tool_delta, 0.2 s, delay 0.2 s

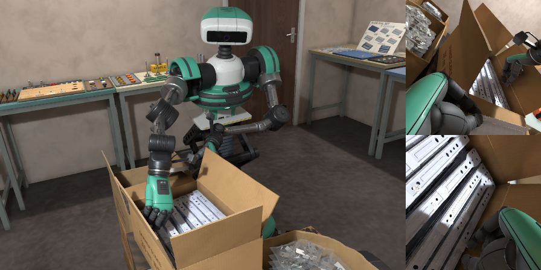R -167 580 742, -45 89 5, 39 25 -89, 2, tips 15 34 125, 16 59 126, 6 43 74, -10 40 66, -22 39 60. L -71 560 1016, -80 21 -56, -59 -11 80, 0, tips 15 -43 124, 17 -52 126, 7 -45 63, -10 -43 56, -22 -42 51. Base. Camera 1483, -2 40 92, 100 5 0

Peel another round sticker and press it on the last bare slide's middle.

R501501501500500500498t500509500i501493500m500500501r500500500l500500500 L500500500500500500500t504476489i505527486r500501501l501500501 B500500500
